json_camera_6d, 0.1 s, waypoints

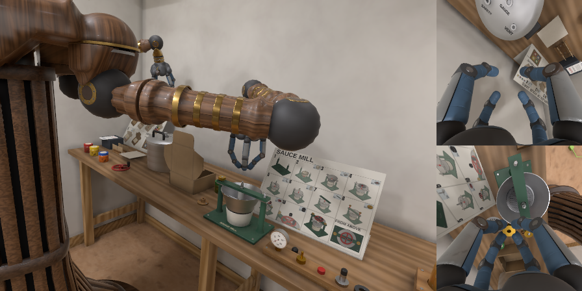R 104 75 957, -8 96 25, -98 -12 15, 22, tips 0 -20 179, 20 -1 178, 0 22 179, -22 0 178. L -334 -340 1528, 6 84 54, -66 44 -61, 69, tips 0 45 179, 45 0 179, 0 -44 179, -44 0 178. Base. Camera 1304, 8 -97 -25
{"right": {"position": [0.104, 0.075, 0.957], "rotation": [-0.180, 0.234, -0.955, -0.981, -0.121, 0.155], "gripper": 0.022, "thumb": [0.000, -0.020, 0.179], "index": [0.020, -0.001, 0.178], "middle": [0.000, 0.022, 0.179], "ring": [-0.022, 0.000, 0.178]}, "left": {"position": [-0.334, -0.340, 1.528], "rotation": [0.748, 0.318, -0.582, -0.661, 0.436, -0.611], "gripper": 0.069, "thumb": [0.000, 0.045, 0.179], "index": [0.045, 0.000, 0.179], "middle": [0.000, -0.044, 0.179], "ring": [-0.044, 0.000, 0.178]}, "base": [0.000, 0.000, 0.000]}

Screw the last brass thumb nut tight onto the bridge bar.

{"right": {"position": [0.147, 0.112, 0.885], "rotation": [0.253, 0.260, -0.932, -0.964, -0.008, -0.264], "gripper": 0.007, "thumb": [0.000, -0.008, 0.172], "index": [0.003, -0.001, 0.169], "middle": [0.000, 0.004, 0.169], "ring": [-0.005, 0.000, 0.169]}, "left": {"position": [-0.334, -0.340, 1.528], "rotation": [0.748, 0.320, -0.582, -0.661, 0.436, -0.611], "gripper": 0.069, "thumb": [0.000, 0.044, 0.179], "index": [0.045, 0.000, 0.178], "middle": [0.000, -0.045, 0.178], "ring": [-0.044, 0.000, 0.179]}, "base": [0.000, 0.000, 0.000]}
